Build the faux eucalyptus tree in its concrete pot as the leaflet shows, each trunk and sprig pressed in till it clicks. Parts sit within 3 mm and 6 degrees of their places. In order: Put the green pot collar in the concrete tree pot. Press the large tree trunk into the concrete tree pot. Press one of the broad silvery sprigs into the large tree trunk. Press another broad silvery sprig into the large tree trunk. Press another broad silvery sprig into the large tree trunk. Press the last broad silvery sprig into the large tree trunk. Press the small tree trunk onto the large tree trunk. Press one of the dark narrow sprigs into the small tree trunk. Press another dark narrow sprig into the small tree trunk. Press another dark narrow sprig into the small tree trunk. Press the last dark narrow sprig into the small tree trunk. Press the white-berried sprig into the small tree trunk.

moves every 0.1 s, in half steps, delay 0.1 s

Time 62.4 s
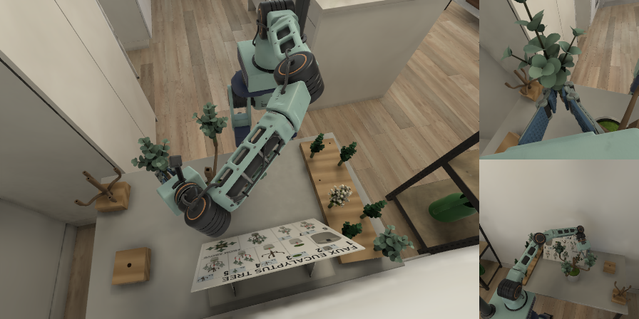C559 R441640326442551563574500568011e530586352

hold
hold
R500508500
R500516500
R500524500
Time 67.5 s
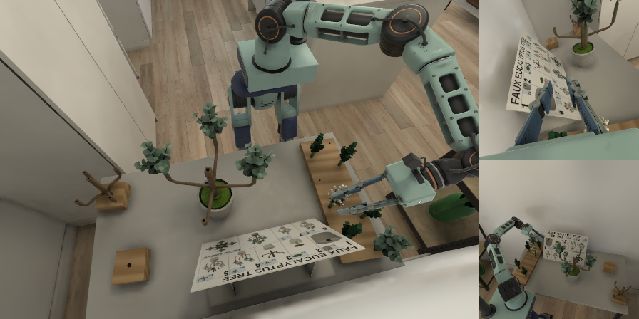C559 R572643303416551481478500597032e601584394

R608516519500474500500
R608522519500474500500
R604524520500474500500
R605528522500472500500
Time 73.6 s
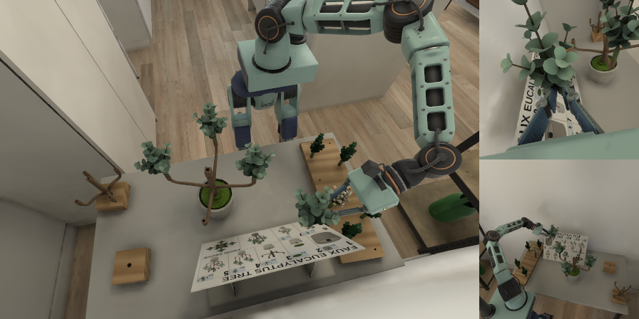C559 R532636291417551478475500597012e594573389

R388492503500518500500
R388496503500516500500
R386498505499516501500
R388498503500516500500
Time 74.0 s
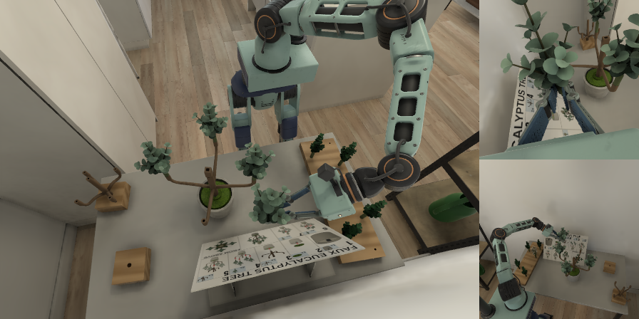C559 R507635292415551489488500599012e585572379

R389500502500514500500
R392500502500514500500
R404502503500512500500
R421504501499510499500
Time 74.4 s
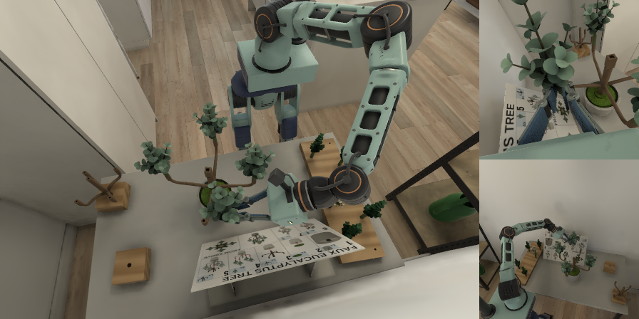C559 R481635292414551501500500600012e573573370

R446504503499508501500
R469504501
R489502499500500500500
R496500501
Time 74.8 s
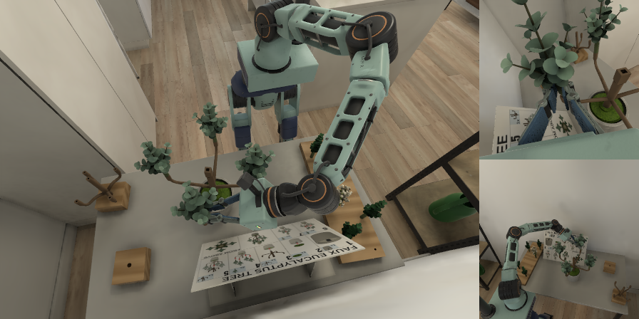C559 R473636293414551504504500600012e569575366

hold
hold
R500506497
R499512496
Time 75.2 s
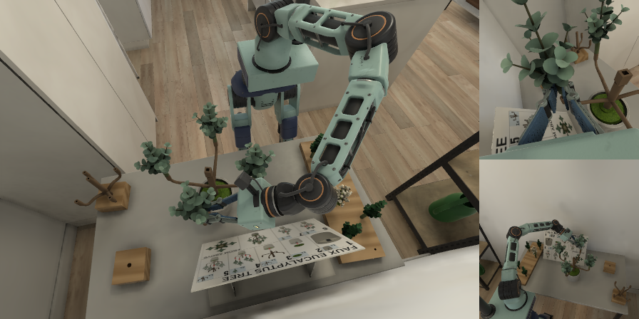C559 R472636293414551503504500600012e568575366

R499516496
R497516497
R499512499
R500510500
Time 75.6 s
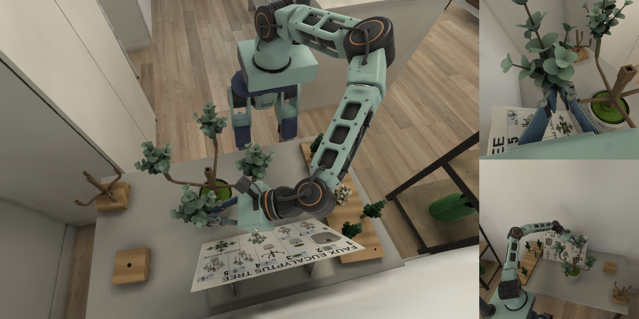C559 R472639292414551504504500600012e568577365

hold
hold
hold
R500508500
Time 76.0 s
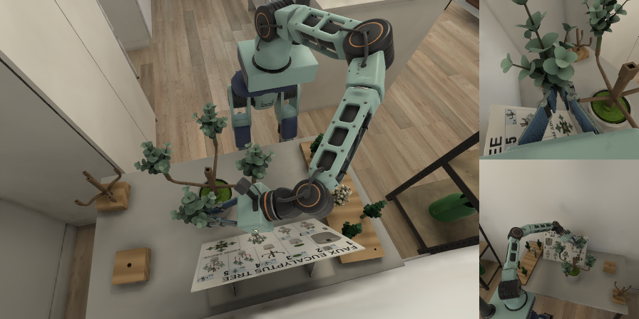C559 R472640292414551503504500600012e568577365

R500516500
R500524500
R500526500
R500522500
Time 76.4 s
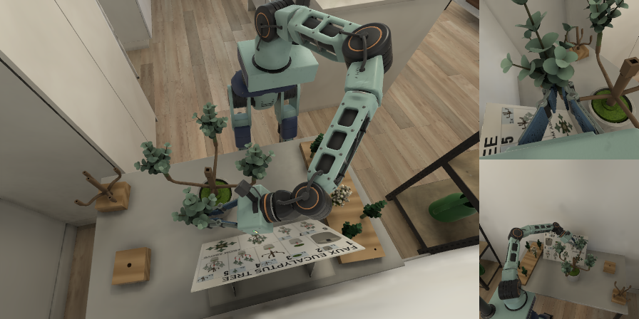C559 R472643292413550503504500600012e568580364

R500526500
R500528500
R500524500
R499518501
R499510501
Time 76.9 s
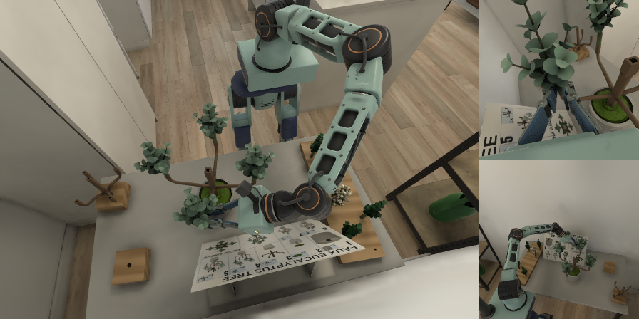C559 R472643292413550503504500600012e568580364

R500504500
R499498499
R499496499
hold
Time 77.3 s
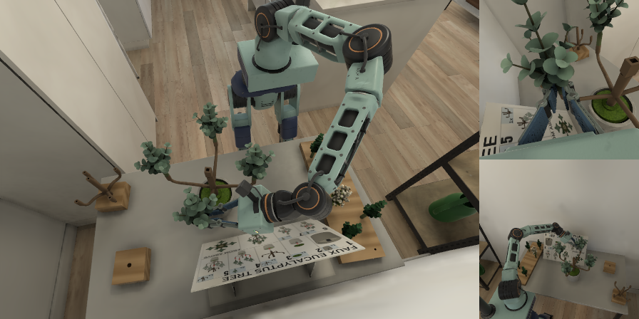C559 R472643292414551503504500600012e568580365

hold
R500500500500500500519
R500502500
hold
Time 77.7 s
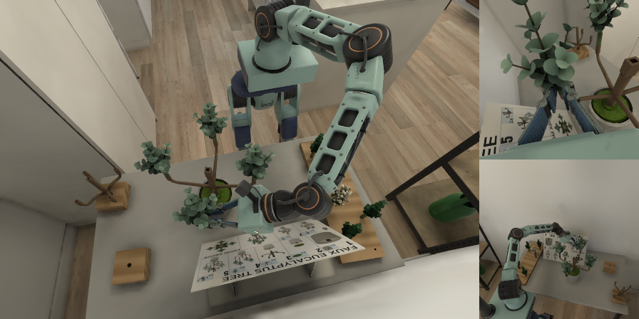C559 R472643292414550503504500600027e568580365

hold
R500502500
hold
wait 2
R510494499
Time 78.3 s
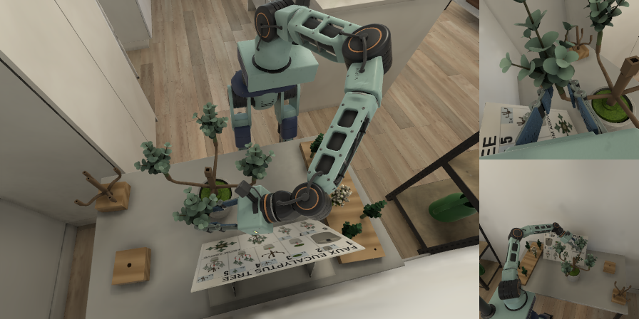C559 R472644292414551503504500600031e568580364

R523486498
R541474498
R554464497
R568450495499500499500
